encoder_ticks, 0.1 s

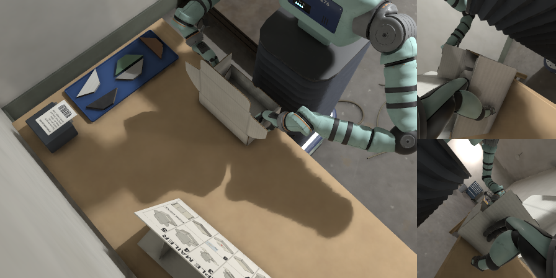R joints -1 29 0 117 113 -94 -37, 336 -182 844, 9 40 -91, 16 90 41, 42, tips 13 12 104, 18 69 105, 3 66 106. L joints 38 54 -56 120 74 -49 -29, 386 90 827, 37 -9 -93, 13 99 -4, 6, tips 12 -34 104, 17 -52 104, 4 -53 103. Torso joints 258. Base. Camera 978 390 2194, -30 -27 -92, -69 73 1
2039,2383,2051,3375,3339,984,1631,42,13,12,104,18,69,105,3,66,106,2477,2668,1406,3409,2891,1485,1723,6,12,-34,104,17,-52,104,4,-53,103,258,0,0,2048

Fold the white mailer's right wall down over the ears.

2042,2384,2047,3375,3333,983,1635,45,13,13,104,18,67,105,3,75,106,2477,2664,1404,3405,2892,1488,1719,0,16,-53,96,17,-46,102,4,-53,104,258,0,0,2048
